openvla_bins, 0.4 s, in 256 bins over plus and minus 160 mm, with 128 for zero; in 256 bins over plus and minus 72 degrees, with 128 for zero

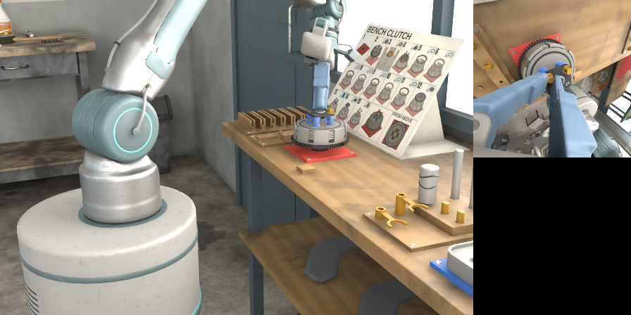R 200 -126 1426, -8 99 -12, -22 -13 -97, 9. Base. Camera 437, -3 -95 -31

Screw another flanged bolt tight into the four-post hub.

128 130 129 129 137 131 13 128 128 128
